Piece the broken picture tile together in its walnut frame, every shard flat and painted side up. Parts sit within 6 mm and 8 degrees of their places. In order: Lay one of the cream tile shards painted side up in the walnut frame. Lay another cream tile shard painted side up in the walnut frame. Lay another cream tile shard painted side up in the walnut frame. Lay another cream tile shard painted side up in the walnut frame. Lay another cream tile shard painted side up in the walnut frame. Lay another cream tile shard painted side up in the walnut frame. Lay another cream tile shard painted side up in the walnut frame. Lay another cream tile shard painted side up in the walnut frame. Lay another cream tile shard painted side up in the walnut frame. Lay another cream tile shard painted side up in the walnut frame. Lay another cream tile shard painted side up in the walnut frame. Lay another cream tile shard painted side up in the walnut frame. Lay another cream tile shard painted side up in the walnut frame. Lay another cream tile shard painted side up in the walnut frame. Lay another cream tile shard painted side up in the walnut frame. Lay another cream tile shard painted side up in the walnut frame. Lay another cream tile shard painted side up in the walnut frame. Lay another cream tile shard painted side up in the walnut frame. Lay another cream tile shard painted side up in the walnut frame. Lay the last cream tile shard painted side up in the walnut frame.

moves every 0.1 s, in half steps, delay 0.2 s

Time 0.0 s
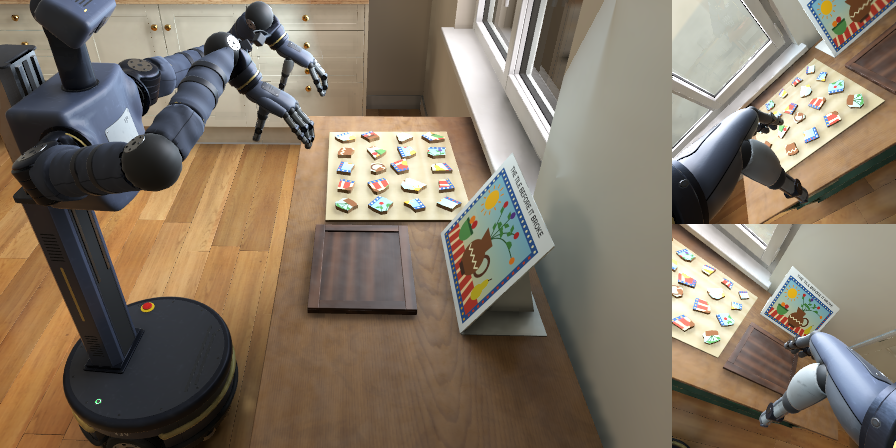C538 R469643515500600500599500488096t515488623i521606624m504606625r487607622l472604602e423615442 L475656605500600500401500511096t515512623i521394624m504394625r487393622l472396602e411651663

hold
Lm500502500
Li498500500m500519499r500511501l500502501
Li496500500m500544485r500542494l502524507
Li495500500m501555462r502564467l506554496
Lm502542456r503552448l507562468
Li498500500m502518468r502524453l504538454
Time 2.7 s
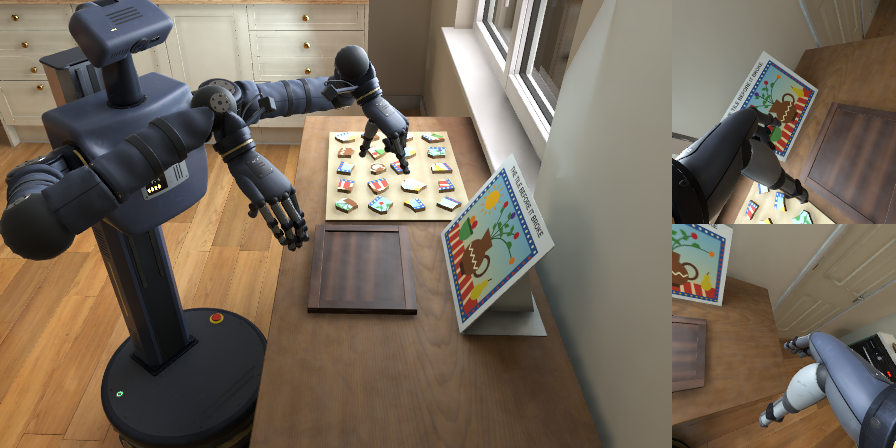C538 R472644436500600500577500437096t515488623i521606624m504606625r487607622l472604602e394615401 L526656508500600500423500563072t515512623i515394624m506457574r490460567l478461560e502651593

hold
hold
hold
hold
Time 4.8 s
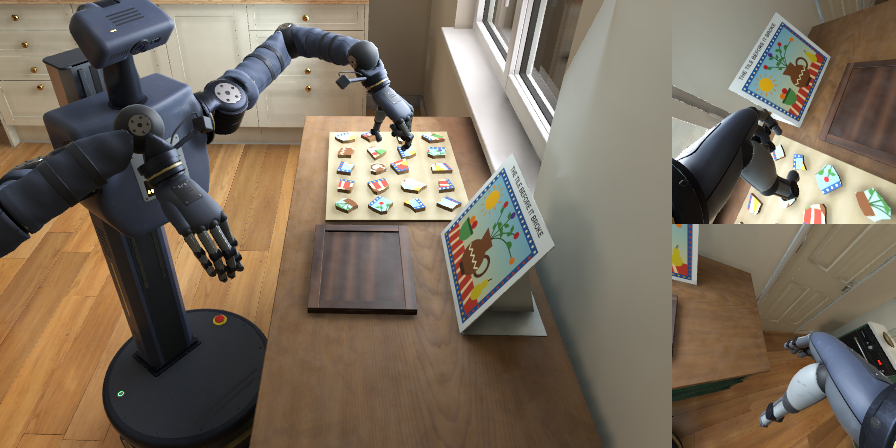C538 R445643417500600500576500435096t515488623i521606624m504606625r487607622l472604602e363621389 L534667550500600500424500565039t515490616i515416616m506457574r490460566l478461560e465627628

R422500450 L523534637
R422500450 L522534635
R426500453 L522532629
R434500457 L520530619
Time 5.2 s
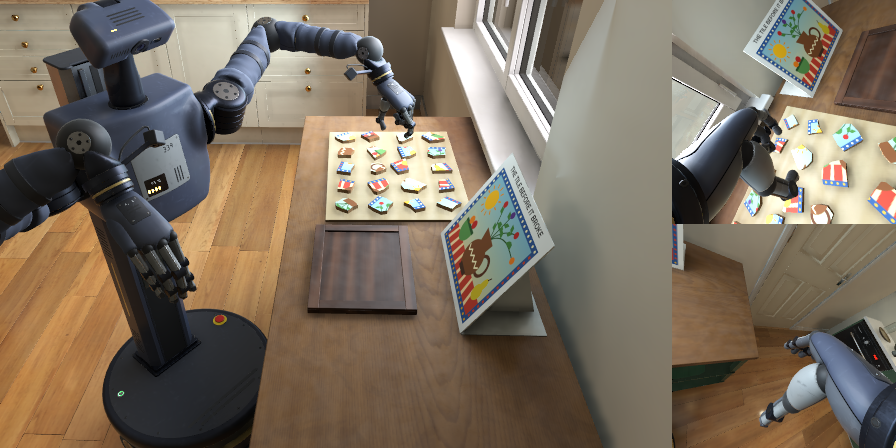C538 R428644406500600500576500435096t515488623i521606624m504606625r487607622l472604602e343627389 L539675580500600499424501564039t515490615i515416616m506457574r490460566l479461559e451626633

R444500464 L517526598
R454500470 L513520579
R468500479 L510514555
R478500486 L508510536
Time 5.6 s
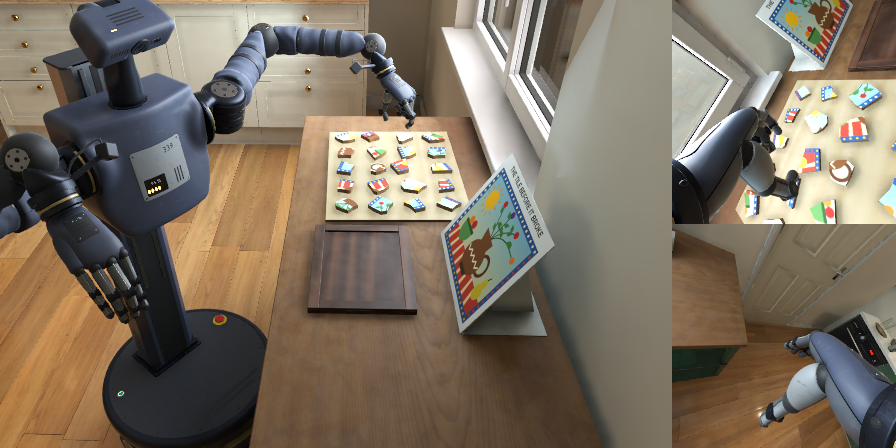C538 R414643397500600500576500435096t515488623i521606624m504606625r487607622l472604602e326633393 L543681606500600499424501564039t515490615i515415616m506457574r490460566l479461559e448631634

L503506518
L500500506
hold
hold
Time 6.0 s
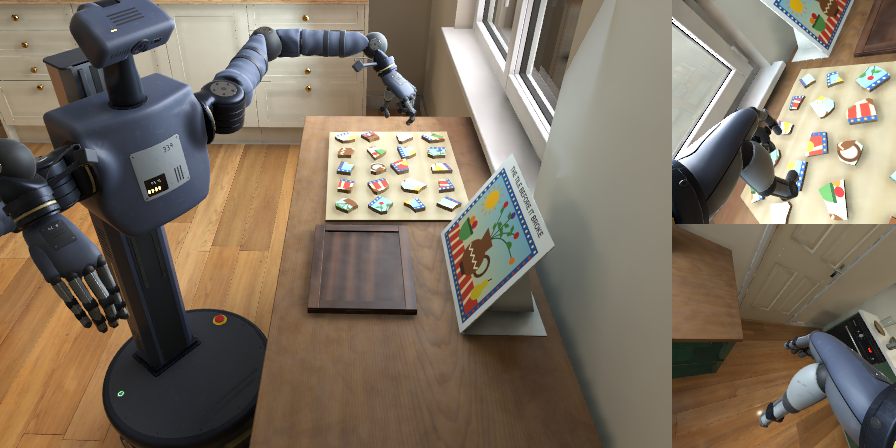C538 R408644394500600500576500435096t515488623i521606624m504606625r487607622l472604602e321635395 L545683615500600500424500565039t515490615i515415616m506457574r490460566l479461559e449633634

L502506486500504500500t500498496i500504494
L504514469500508500500t501495493i501505493
L508526446500512500500t501495493i501505493
L510534429501514501500t501496495i501503496
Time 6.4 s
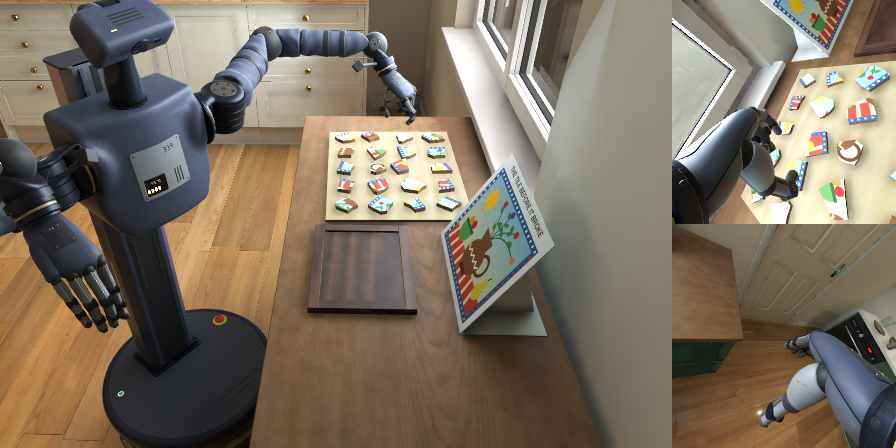C538 R408644394500600500576500435096t515488623i521606624m504606625r487607622l472604602e321635395 L545684614500600500424500565038t515490615i515417615m506457574r490460566l479461559e450633634

L513544407501520501500t500496500i500505499m500500499
L515552390500524500500t500499499i500501499m499500500
L515560377499526499500
L516560373500528500500m500500501
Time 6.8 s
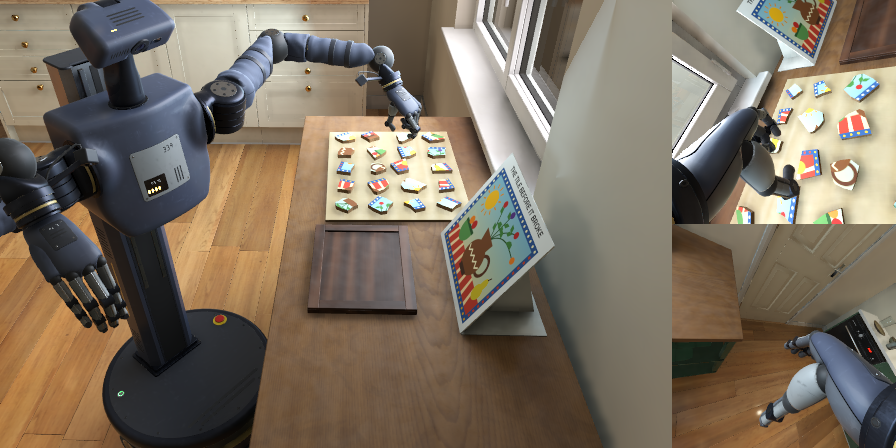C538 R408643394500600500576500435096t515488623i521606624m504606625r487607622l472604602e321635395 L547691599500600501432499574029t516484608i516423608m506456574r490460566l479461559e456635632

R499500499 L517558379500526500500
L515552390500524500500
L510544407499520499500
L508536424499516499500
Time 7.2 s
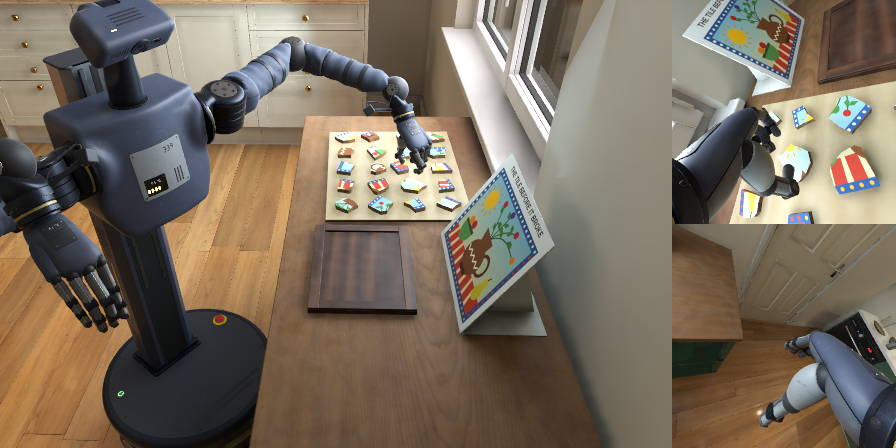C538 R408644394500600500576500435096t515488623i521606624m504606625r487607622l472604602e321635395 L551704572499600501448499586029t516484607i516423607m506457574r490460566l479461559e471639626

L507524447500512500500
L506516466500508500500
L502508483
hold
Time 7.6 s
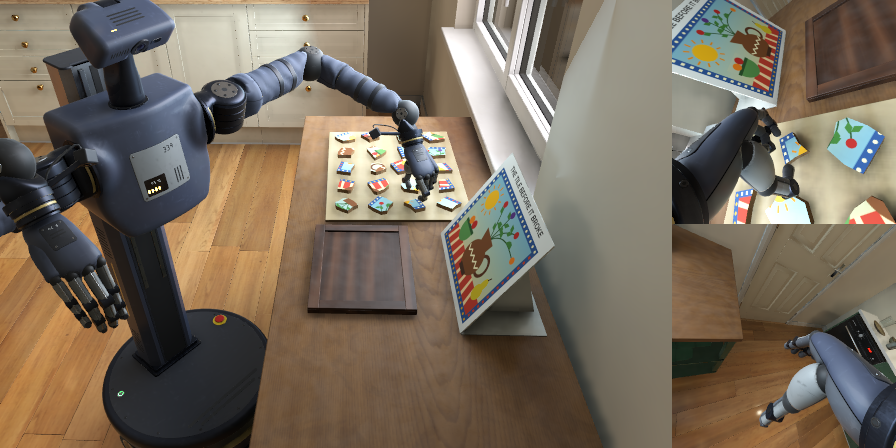C538 R408644394500600500576500435096t515488623i521606624m504606625r487607622l472604602e321635395 L553712556499600501460499591029t516484607i516423607m506457575r490460566l479461559e482642619

hold
hold
L501508501
L501518501
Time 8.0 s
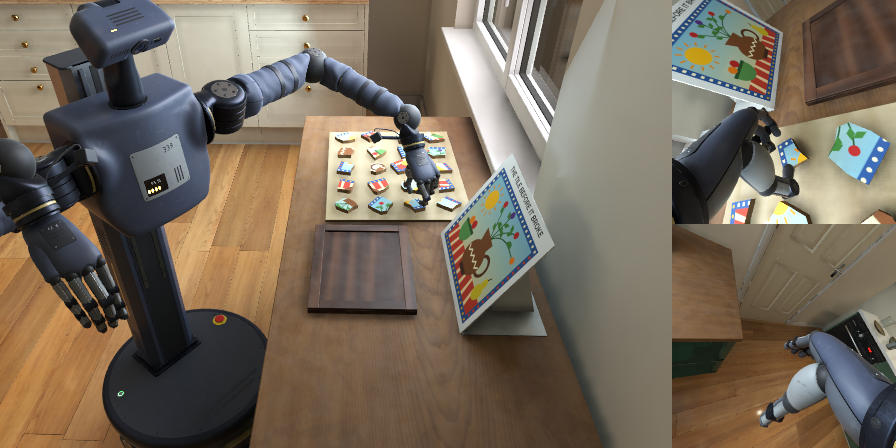C538 R408644394500600500576500435096t515488623i521606624m504606625r487607622l472604602e321635395 L553713553500600500461500592029t516484607i516423607m506457575r490460566l479461559e483643618

L501522501
L500518500
L500512500
L499506499
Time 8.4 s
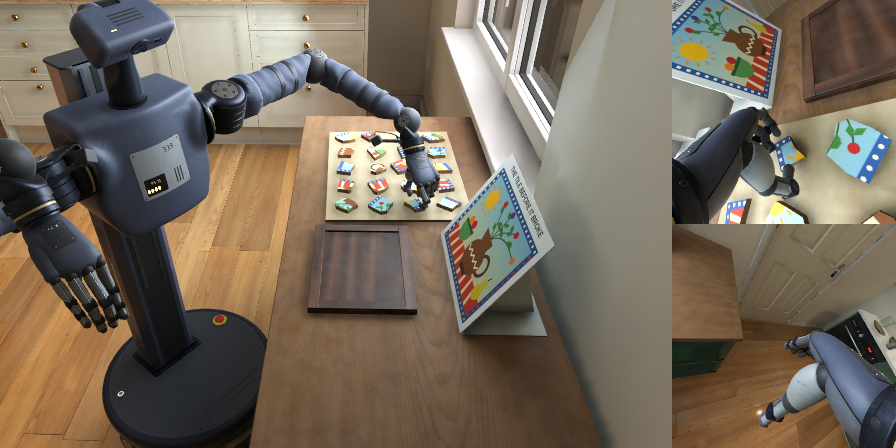C538 R408644394500600500576500435096t515488623i521606624m504606625r487607622l472604602e321635395 L553716554500600500461500592029t516484607i516423607m506457575r490460566l479461559e484643618

hold
L500502500
hold
Lt501495499i501505500
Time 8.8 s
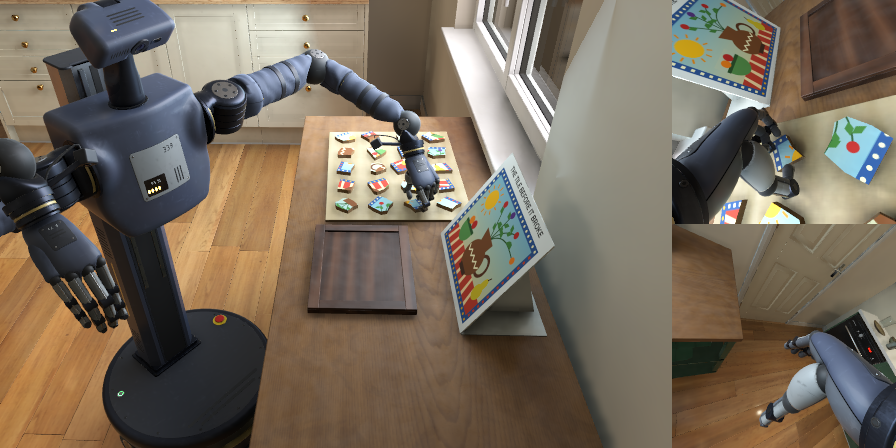C538 R408644394500600500576500435096t515488623i521606624m504606625r487607622l472604602e321635395 L553718553500600500461500592029t516484607i516423607m506457575r490460566l479461559e484644617

hold
Li501505500
Li499499500
Lt500499500i500502500m500500499
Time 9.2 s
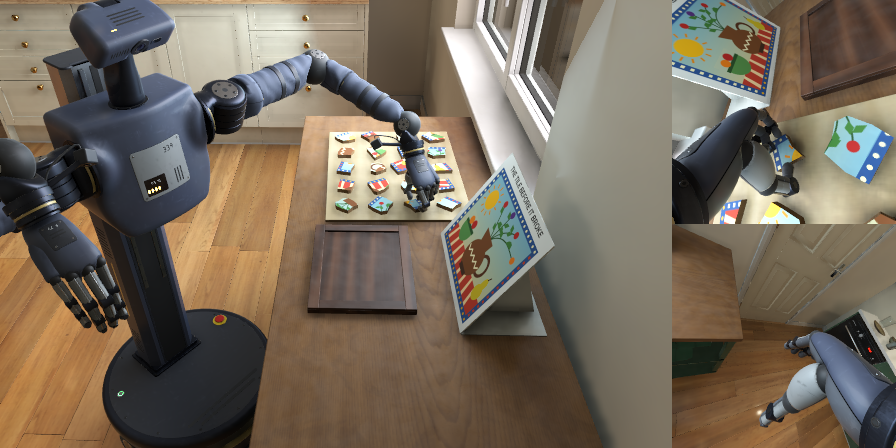C538 R408644394500600500576500435096t515488623i521606624m504606625r487607622l472604602e321635395 L553718554500600500461500592024t516480606i517426607m506457575r490460566l479461559e484644617

Lt500497499i501505498m500500497r500500498l500500498
Lt500495499i501507498r500500497
Lm500500497l501500497
Li501507498m500500497r500500497
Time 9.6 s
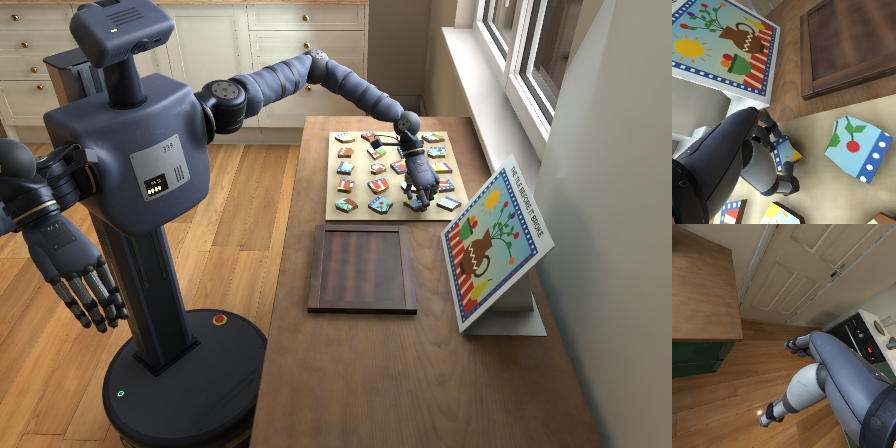C538 R408644394500600500576500435096t515488623i521606624m504606625r487607622l472604602e321635395 L553718554500600500461500592024t517480607i517426608m506456573r490460565l479461558e484644617

Lm500500497r500500497l501499498
Lm500500497l500500498
Lm500500497r500500497l500500498
hold
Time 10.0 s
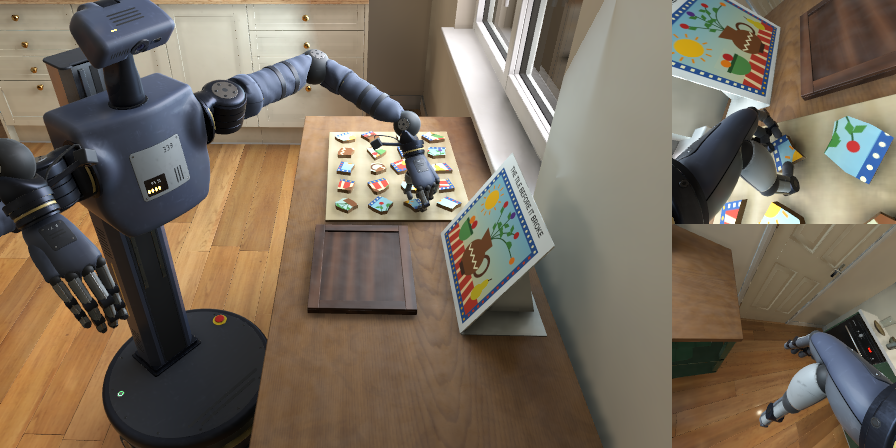C538 R408644394500600500576500435096t515488623i521606624m504606625r487607622l472604602e321635395 L553718554500600500461500592024t517480607i517426608m506456569r490460561l479460555e484644617

L500496500t500494498m500500497r500499497l500499498
L500492500
L500486500m500500497r500499498l500499498
L500478500
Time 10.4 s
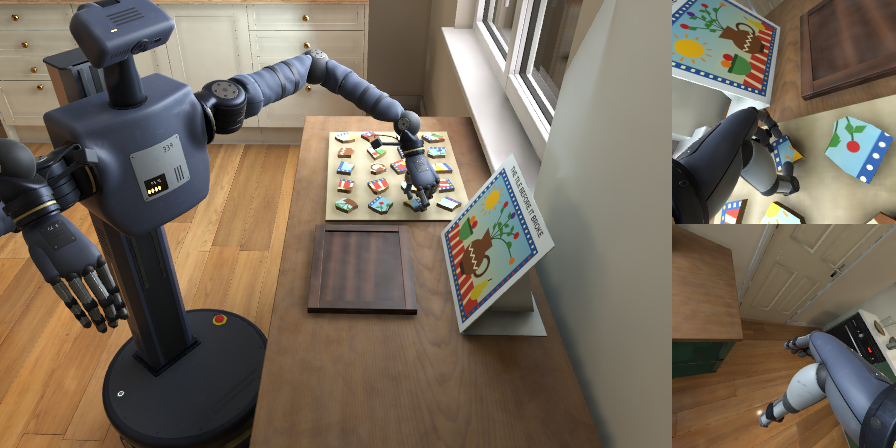C538 R408644394500600500576500435096t515488623i521606624m504606625r487607622l472604602e321635395 L553717554500600500461500592024t517480607i517426608m506456566r490459558l479460553e484644617

L497472495500494500500
L489466485500486500500m500499499r500499499l500499499
R500500500 L483466474500474500500
L476470460500460500500
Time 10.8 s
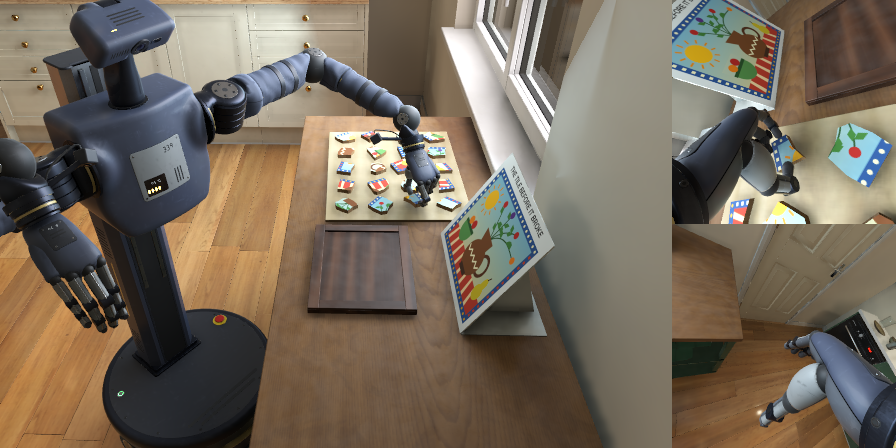C538 R408644394500600500576500435096t515488623i521606624m504606625r487607622l472604602e321635395 L553713553500600500458499591024t517480607i517426608m506456563r490459557l478459552e483643618

L470478452500452500500r499499499
L469490448500448500500
L469500448500448500500
L470504447500446500500
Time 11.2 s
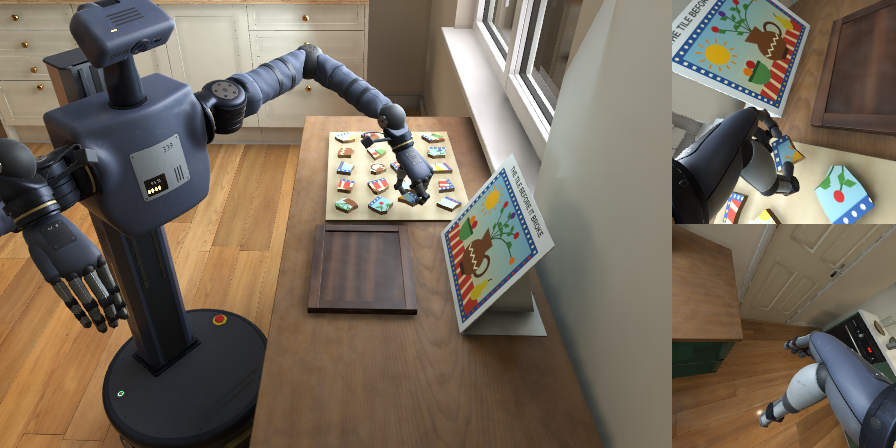C538 R408644394500600500576500435096t515488623i521606624m504606625r487607622l472604602e321635395 L547707544500600500433499574024t517480607i517426608m506455563r490458556l478458551e480641620

L467506444501442499500
L465508437501436499500
L466508438500436500500
L470510444499442499500e560528433
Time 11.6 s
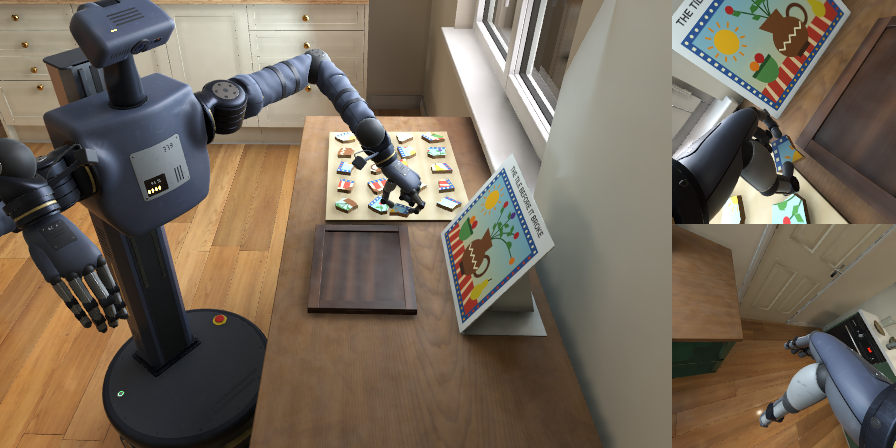C538 R408643394500600500576500435096t515488623i521606624m504606625r487607622l472604602e321635395 L540708532499600501409499542024t517480607i517426608m506455563r490457556l478458551e485643616

L475514456501454499500
L481512470501468499500
L488512484501482501500
hold
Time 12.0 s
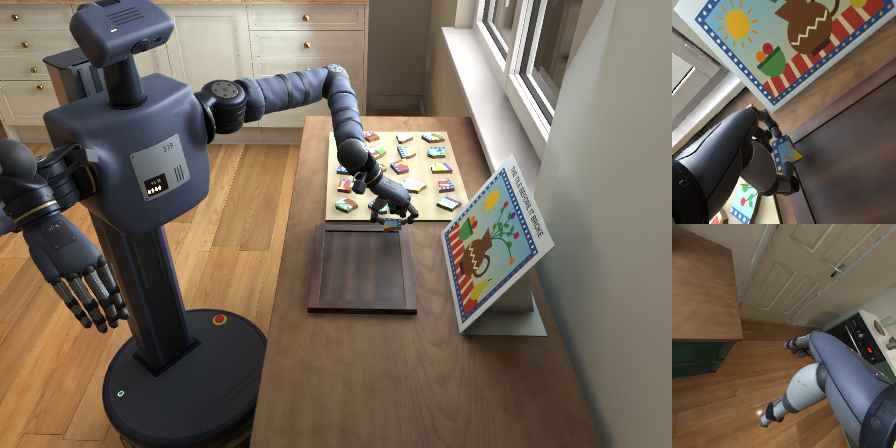C538 R408644394500600500576500435096t515488623i521606624m504606625r487607622l472604602e321635395 L534711521500600500400500504024t517480607i517426608m506455563r490457556l478458551e497649603

hold
hold
hold
L499502499
L498506496497500500500
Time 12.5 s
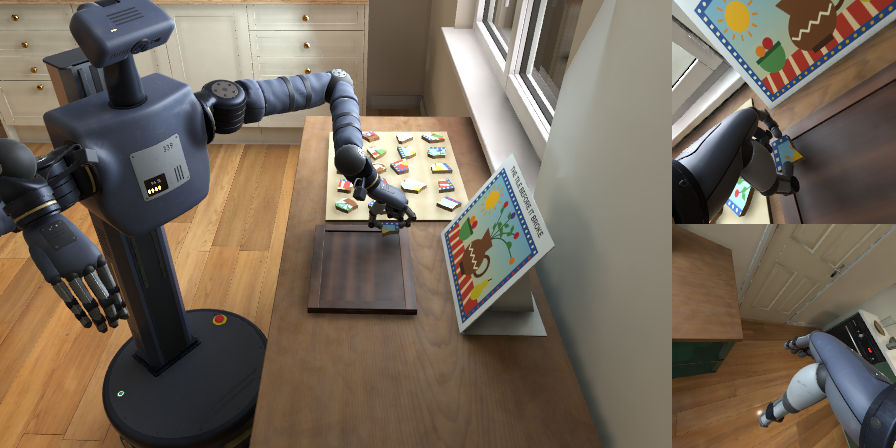C538 R408644394500600500576500435096t515488623i521606624m504606625r487607622l472604602e321635395 L533712520500600501400500499024t517480607i517426608m506455563r490457556l478458551e499651599

L498510496496500502500
L499510499
L499510501
L499512499
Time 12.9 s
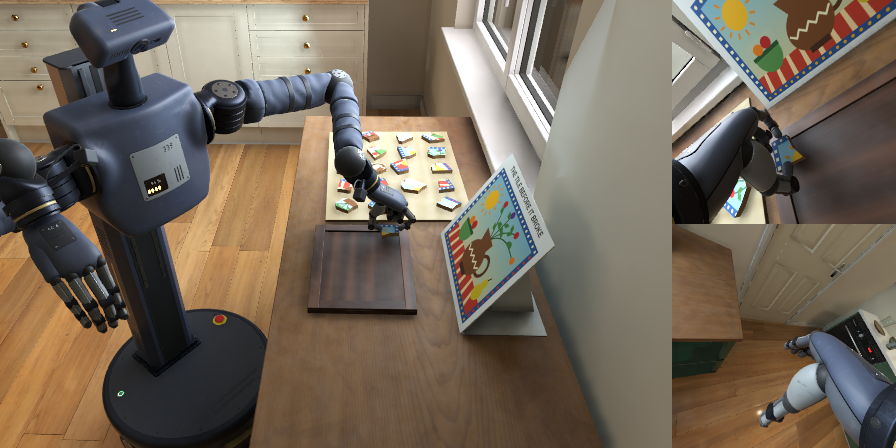C538 R408644394500600500576500435096t515488623i521606624m504606625r487607622l472604602e321635395 L532713519499600499400499499024t517480607i517426608m506455563r490457556l478458551e499651599

L500512500
L501510501
L503510503499500499500
L503506503
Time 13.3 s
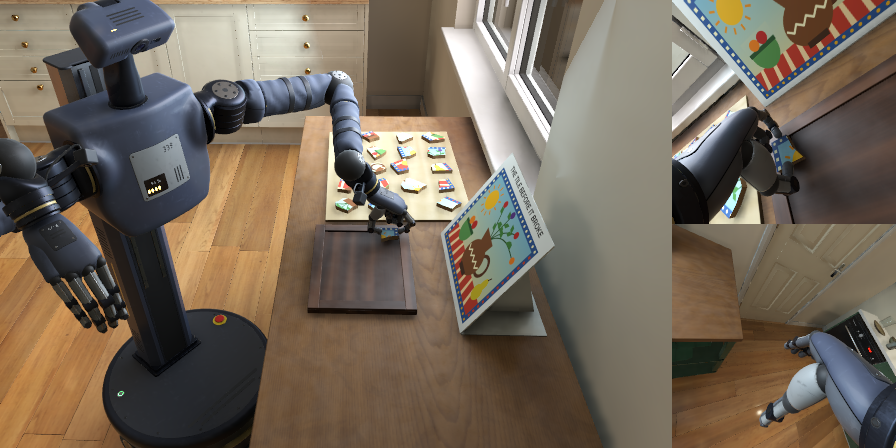C538 R408644394500600500576500435096t515488623i521606624m504606625r487607622l472604602e321635395 L532716519499600499400499499024t517480607i517426608m506455563r490457556l478458551e499652599

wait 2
L500500500
Lt500497499i500503499
Lt500501500i500499500
Lt499501500
Li500499500
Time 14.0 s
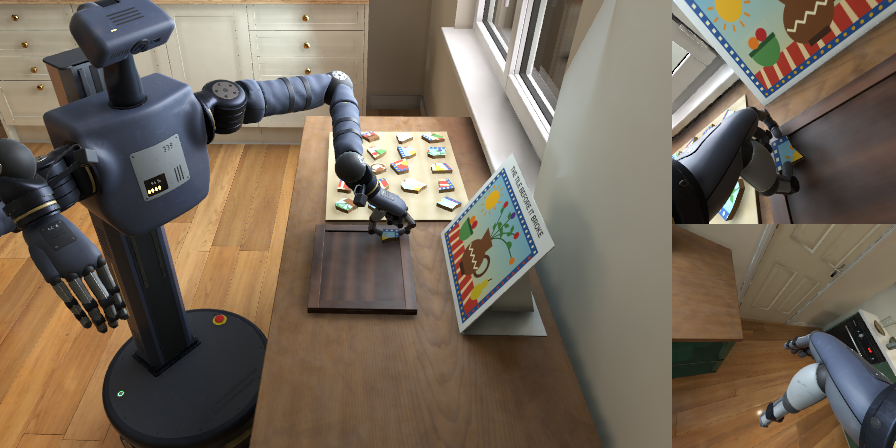C538 R408644394500600500576500435096t515488623i521606624m504606625r487607622l472604602e321635395 L533717520499600498400499499024t517480607i517426608m506455563r490457556l478458551e499652599

Lt500501500i500498500m500501503r500501502l500501502
Lm500501507r500501504l500501503
Lm500501509r501503505l501502506
L500488500r500501506l501501504
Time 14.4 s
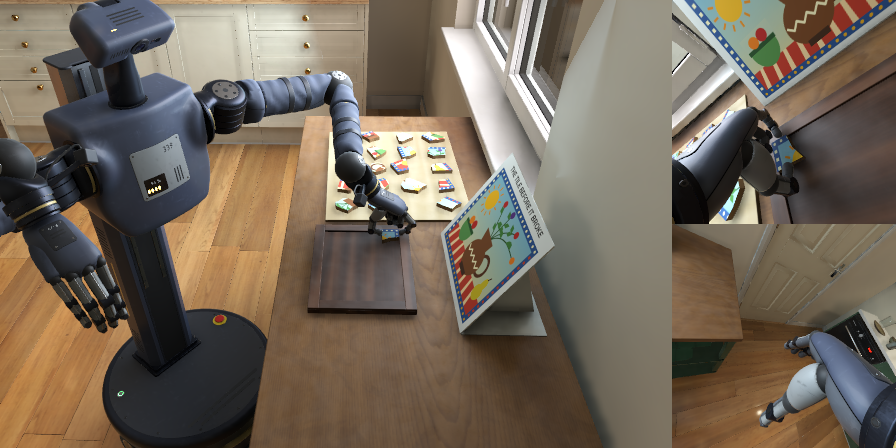C538 R408644394500600500576500435096t515488623i521606624m504606625r487607622l472604602e321635395 L533717520499600498400499499026t516481607i517425608m506456563r490458556l478459551e499652600

L500472500m500500505l500500503
L501462508r500499503l500500502
L503462524i499499500r500500502
L508464545500498500500t499503501i499497500r500500502
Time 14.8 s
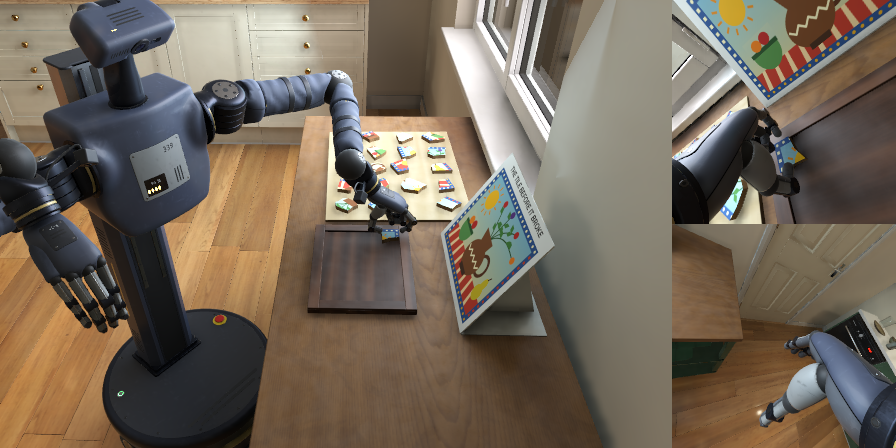C538 R408644394500600500576500435096t515488623i521606624m504606625r487607622l472604602e321635395 L533714520499600498400499499026t516482607i517424608m506457572r490460563l478460557e499651600

L514466566501496501500r500500502l501500501
L518472588501494501500
L522478608500494500500r500500501
L526488622500492500500l500501501
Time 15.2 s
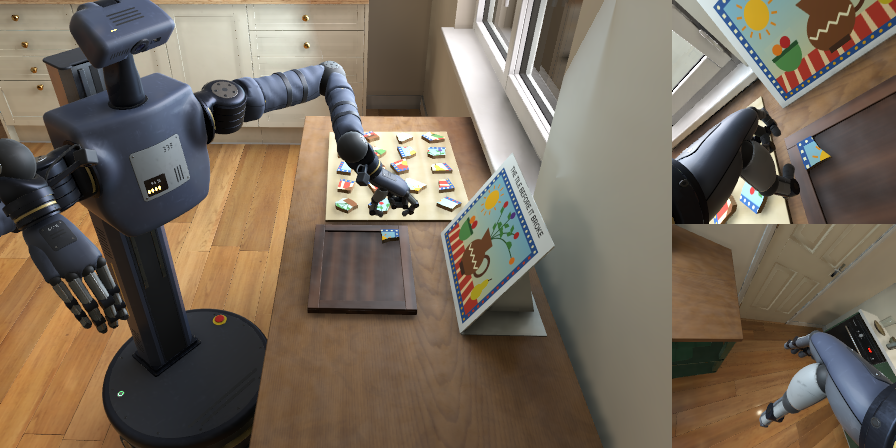C538 R408644394500600500576500435096t515488623i521606624m504606625r487607622l472604602e321635395 L535706529499600499400499498030t516484607i516422608m506457574r490460565l478460558e493647608

L528496629500492500500e417468563
L527500633500492500500e417476555
L528500634500492500500e419476546
L528500634501492499500e430474534
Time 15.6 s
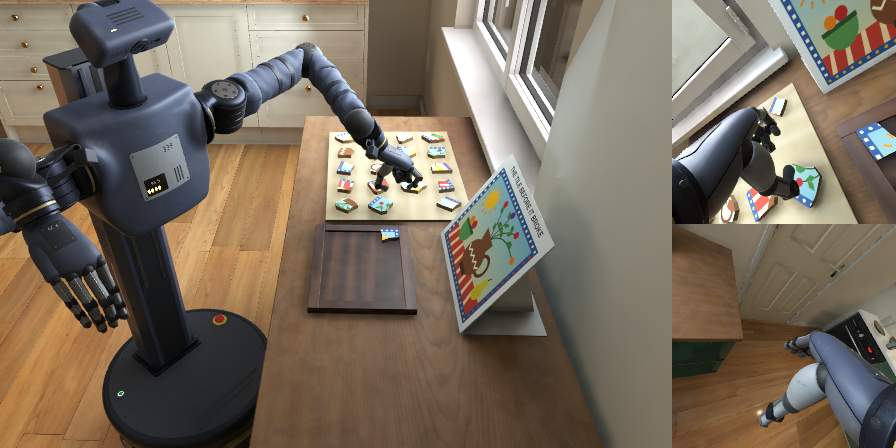C538 R408644394500600500576500435096t515488623i521606624m504606625r487607622l472604602e321635395 L540703554499600499400499492031t516485607i516421608m506457574r490460566l479461559e477640623

L528500634503492500500e439480526
L529502633500492500500
L529508633500492500500
L526512627501492499500
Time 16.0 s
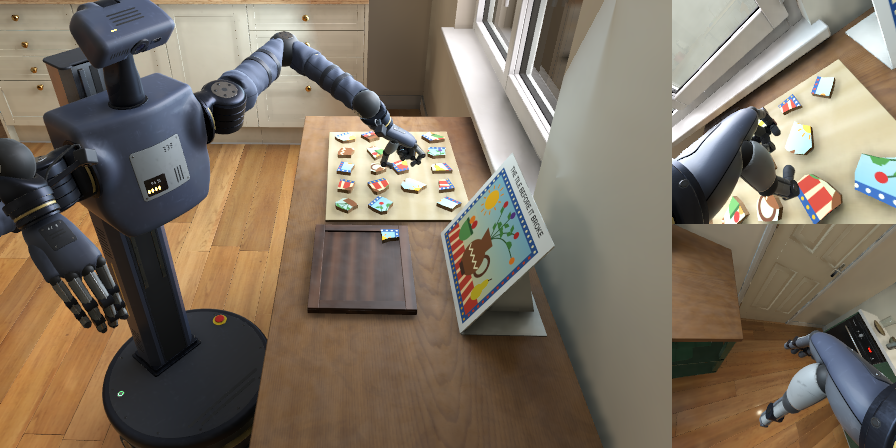C538 R408643394500600500576500435096t515488623i521606624m504606625r487607622l472604602e321635395 L546703583499600499401499486031t516485607i516421608m506457574r490460566l479461560e461635630

L524518620501492499500
L522524605501494499500
L518526585501494499500e506510500
L514526563
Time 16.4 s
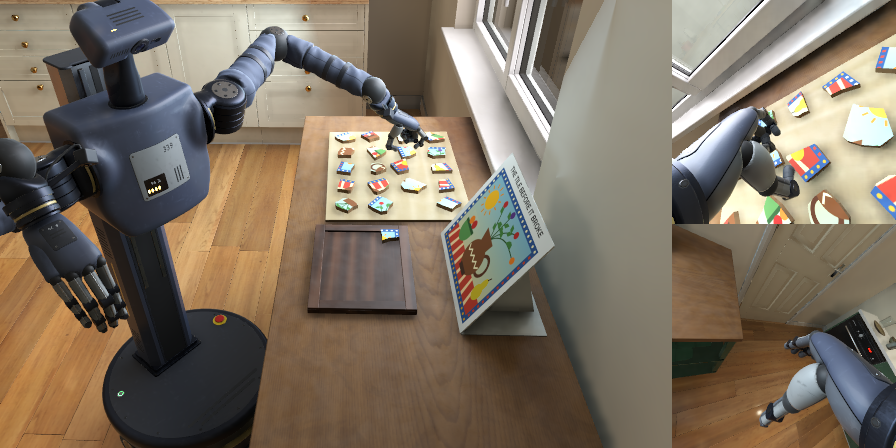C538 R408644394500600500576500435096t515488623i521606624m504606625r487607622l472604602e321635395 L552706611500600499402499481031t516485607i516421608m506457574r490460566l479461560e456632632

L510526543500498500500
L503518524
L501508508
hold
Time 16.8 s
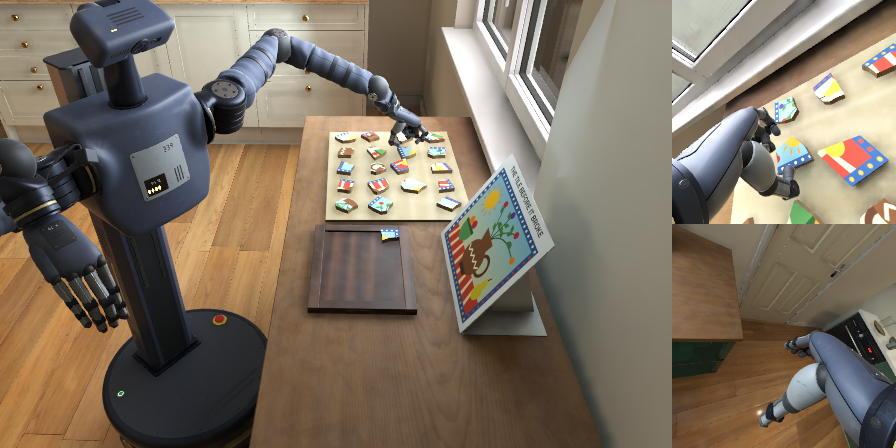C538 R408644394500600500576500435096t515488623i521606624m504606625r487607622l472604602e321635395 L555712626500600499402500478031t516485607i516421608m506457574r490460566l479461560e457634632

hold
L500510497
L500518497
L499520499
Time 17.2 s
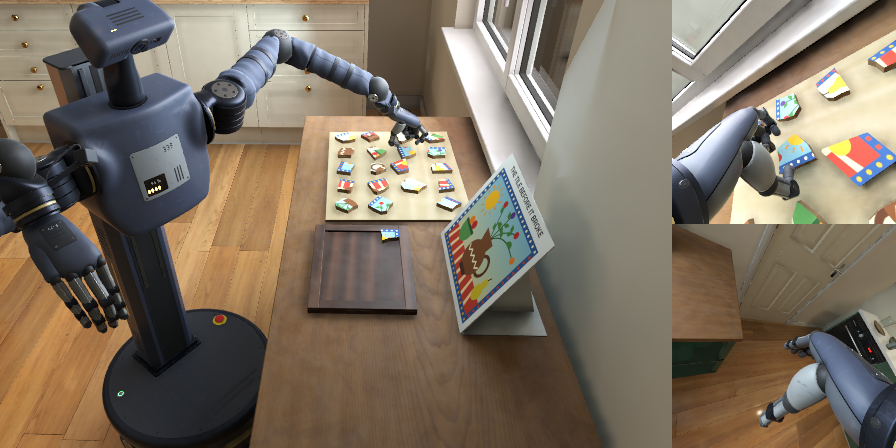C538 R408644394500600500576500435096t515488623i521606624m504606625r487607622l472604602e321635395 L555713627500600499402500478031t516485607i516421608m506457574r490460566l479461560e458634632

L499518499
L500512500
L500508500
hold
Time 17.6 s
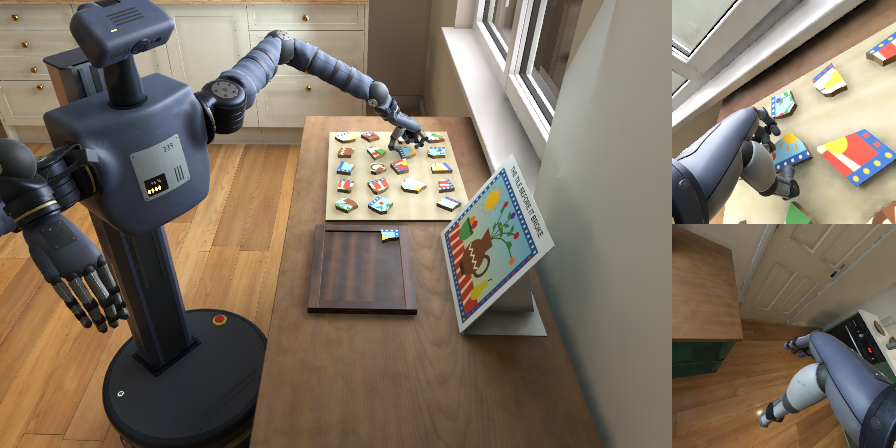C538 R408644394500600500576500435096t515488623i521606624m504606625r487607622l472604602e321635395 L555717626500600499402500478031t516485607i516421608m506457574r490460566l479461560e459634631

hold
hold
Lt501496499i501505500
hold
Lt501496499i501505500
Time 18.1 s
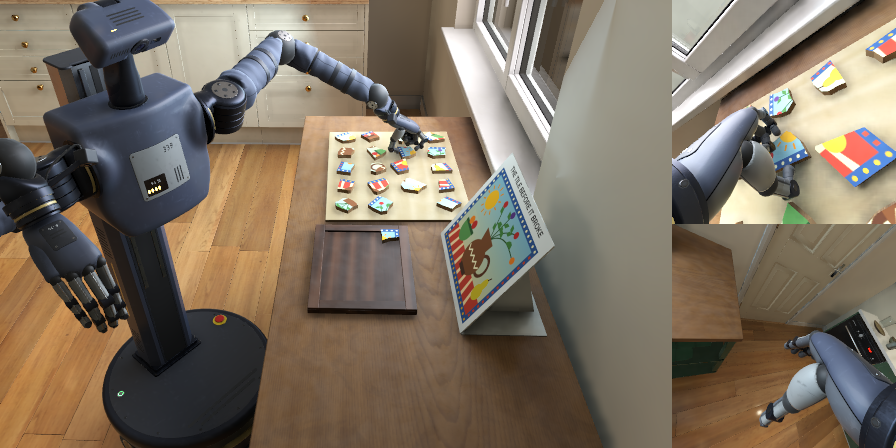C538 R408644394500600500576500435096t515488623i521606624m504606625r487607622l472604602e321635395 L555718626500600500402500478031t516485607i516421608m506457574r490460566l479461560e460635631

Lt501495500i499500500
Lt500499500i500501500
Lt500497499i500504499m500500499r500500498l500499499
Lt500495498i501507498m500500497r500500497l501500497
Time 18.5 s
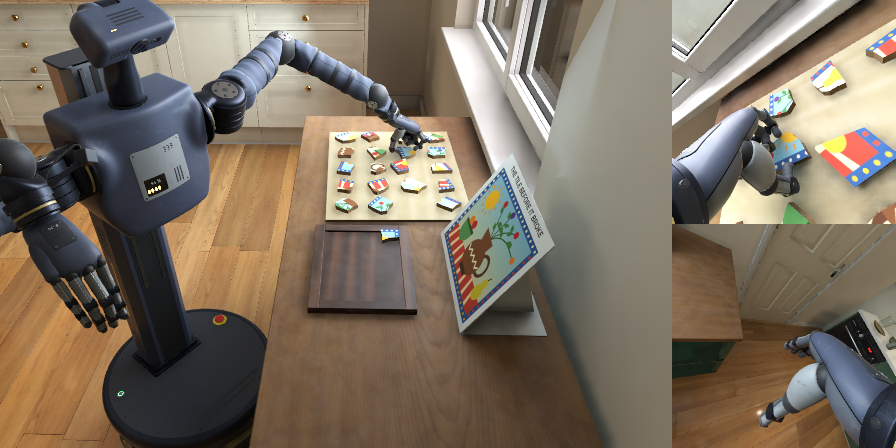C538 R408644394500600500576500435096t515488623i521606624m504606625r487607622l472604602e321635395 L555718626500600500402500478025t517481607i516425608m506457574r490460566l479461560e460635631

Lt500497499i501505499
Lm500500497r500500497l501500497
Lt500496499m500500497r500500497
Lt500495499i501505499m500500497l500500498
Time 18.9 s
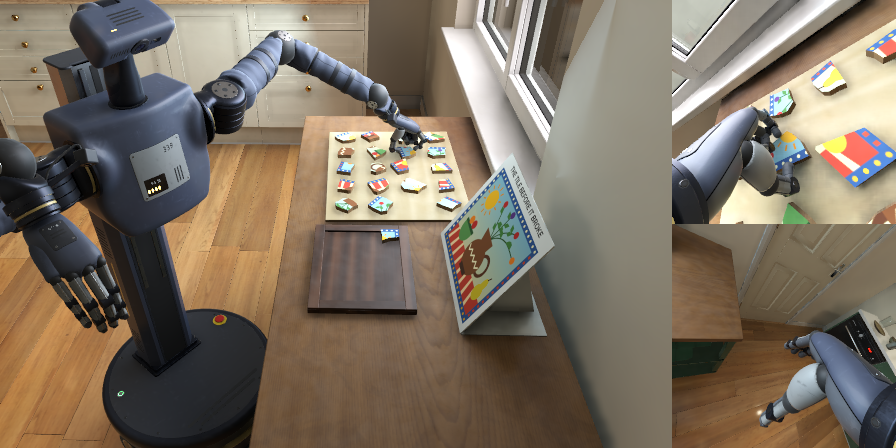C538 R408644394500600500576500435096t515488623i521606624m504606625r487607622l472604602e321635395 L555718626500600500402500478025t517481607i516425607m506457571r490460563l479461557e460635631

Lt500494498i501507498m500500497r500500497l500500498
hold
L500498500t500493498m500500497r500499497l501499498
L500494500
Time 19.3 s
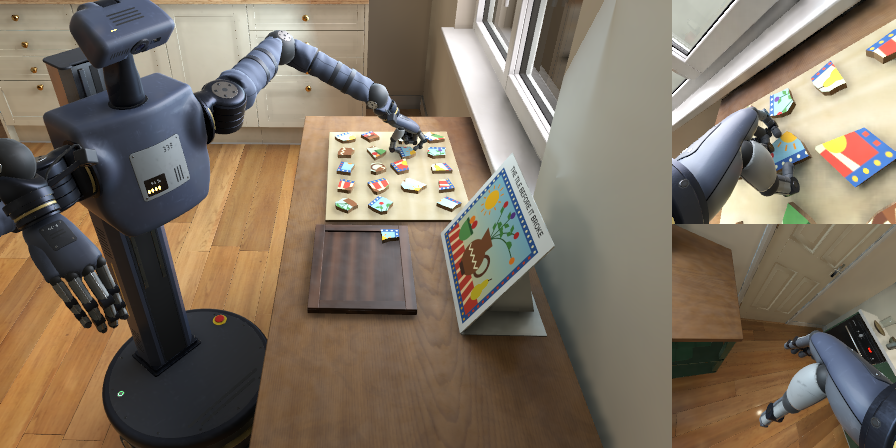C538 R408644394500600500576500435096t515488623i521606624m504606625r487607622l472604602e321635395 L555718626500600500402500478025t516481607i516425607m506457568r490460560l479461554e460635631

L500484500m500500497r500499498l500499498
L499474501
L497468495500504500500
L496464483500512500500m500499499r499499499l500499499
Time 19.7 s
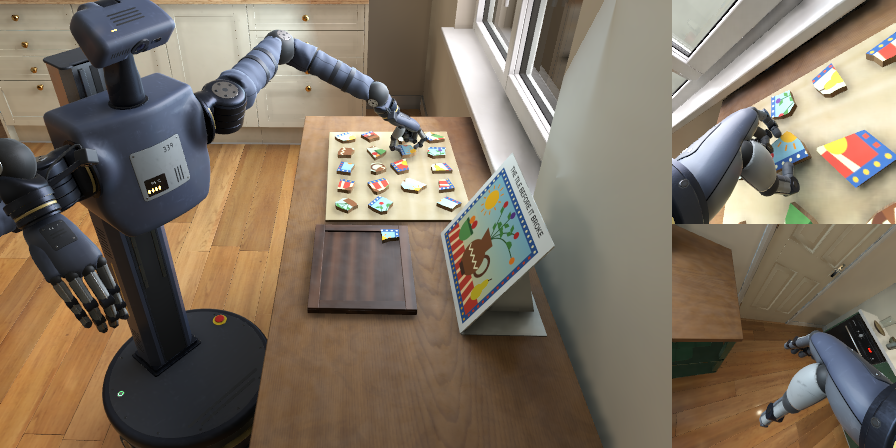C538 R408644394500600500576500435096t515488623i521606624m504606625r487607622l472604602e321635395 L555716626500600499402500478025t516481607i516425608m506457564r490459558l479460552e459634631

L494464468500526500500
L491466450500540500500
L486470431500554500500m500499499r500499499e483512507
L482478415500568500500
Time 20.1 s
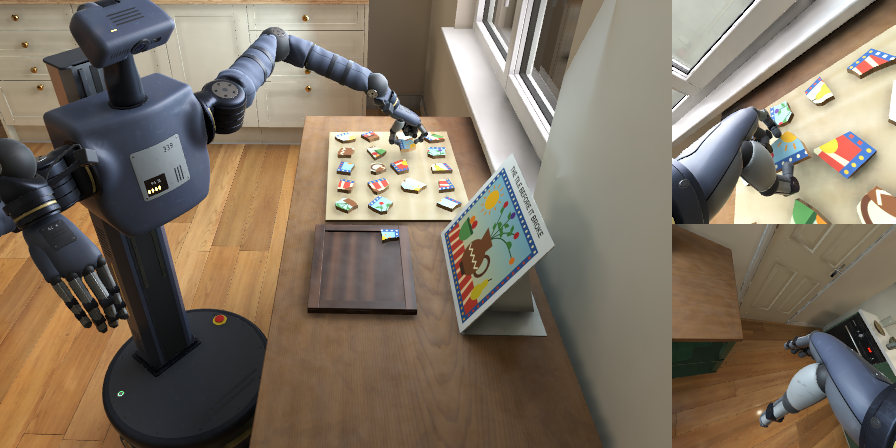C538 R408644394500600500576500435096t515488623i521606624m504606625r487607622l472604602e321635395 L554708621500600500400500492025t516481607i516425608m506456563r490458557l478459551e456633632

L482486406500578500500
L481494398499582501500
L479498394499584501500
L479500391499586501500
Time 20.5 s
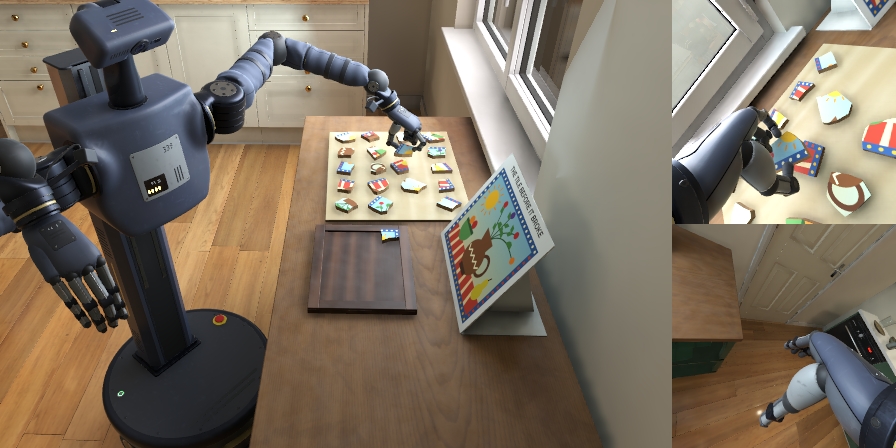C538 R408643394500600500576500435096t515488623i521606624m504606625r487607622l472604602e321635395 L550704603500600501409500542026t516481607i516425608m506455562r490458556l478459551e454636633

L479500391499588501500
L478500392497588500500
L479500394499586501500
L479500394499584501500
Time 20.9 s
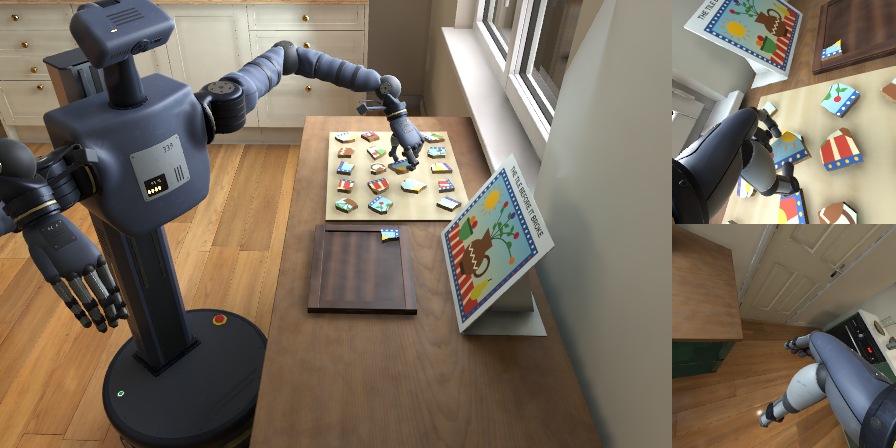C538 R408643394500600500576500435096t515488623i521606624m504606625r487607622l472604602e321635395 L546704580500600501452499588026t516481607i516425608m506455562r490458556l478459551e463642630

L479500394499586501500
L479500394500586500500
L479498394500584500500
L479500394500584500500
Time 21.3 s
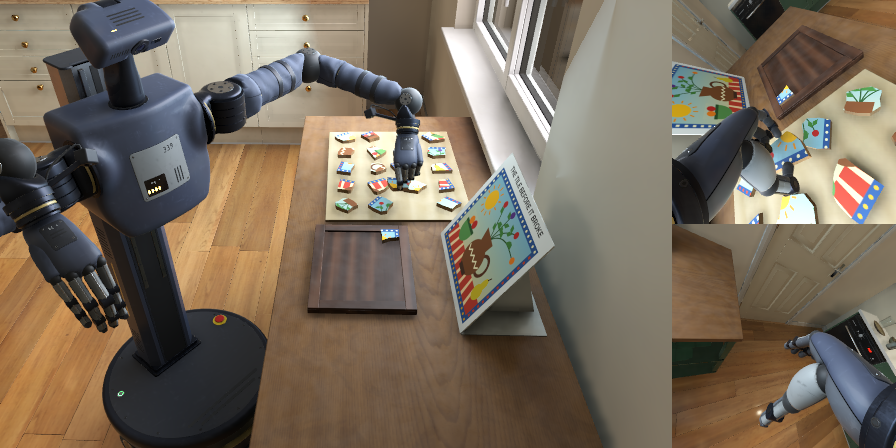C538 R408643394500600500576500435096t515488623i521606624m504606625r487607622l472604602e321635395 L541704557500600500515500599026t516481607i516425608m506455562r490458556l478459551e479644621

L479502394500584500500e583498400
L479504394500584500500e577496389
L478508398500582500500e568498384
L480516405501578501500
